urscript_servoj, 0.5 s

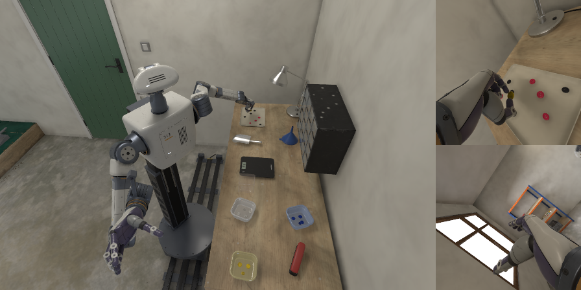R joints 31 34 4 136 -21 -79 116, 523 -417 616, 99 -4 16, -6 -98 17, 96, tips 15 -12 123, 21 106 124, 4 106 125, -13 107 122, -28 104 102. L joints 109 142 -126 69 43 -30 57, -63 841 76, -1 10 -99, 6 -99 -10, 6, tips 17 -31 107, 18 -61 108, 7 -44 68, -10 -41 60, -22 -40 55. Torso joints 803. Base. Camera 857 -452 1188, -52 51 -68, 73 68 -5
servoj([0.5366, 0.5934, 0.0680, 2.3666, -0.3719, -1.3822, 2.0175]) # right
rq_move(0) # right
set_thumb([0.015, -0.012, 0.123]) # right
set_index([0.021, 0.106, 0.124]) # right
set_middle([0.004, 0.106, 0.125]) # right
set_ring([-0.013, 0.107, 0.122]) # right
set_little([-0.028, 0.104, 0.102]) # right
servoj([1.9104, 2.4723, -2.1960, 1.2101, 0.7520, -0.5204, 0.9893]) # left
rq_move(239) # left
set_thumb([0.017, -0.031, 0.107]) # left
set_index([0.018, -0.061, 0.108]) # left
set_middle([0.007, -0.044, 0.068]) # left
set_ring([-0.010, -0.041, 0.060]) # left
set_little([-0.022, -0.040, 0.055]) # left
set_torso([0.803])
set_base([0.000, 0.000, 0.0000])

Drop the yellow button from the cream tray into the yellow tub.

servoj([0.5297, 0.5923, 0.0696, 2.3678, -0.3743, -1.3779, 2.0205]) # right
servoj([1.7181, 2.5676, -2.2799, 1.7241, -0.1107, -0.8386, 1.9495]) # left
rq_move(255) # left
set_thumb([0.017, -0.035, 0.105]) # left
set_index([0.019, -0.056, 0.106]) # left
set_middle([0.007, -0.044, 0.067]) # left
set_ring([-0.010, -0.042, 0.059]) # left
set_little([-0.022, -0.041, 0.054]) # left
set_torso([0.804])
set_base([0.000, 0.000, -0.0001])
